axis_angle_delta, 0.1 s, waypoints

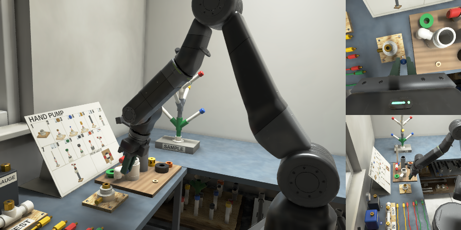R 581 135 110, 30 12 -95, 38 -93 0, 17. Base. Camera -146 614 476, 72 -67 -20, -67 -74 6

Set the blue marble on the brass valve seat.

position: 1.9 5.9 -0.5; rotation: 0.02 0.01 1.00 4.3; gripper: 1.4
base: 0.0 0.0 0.0
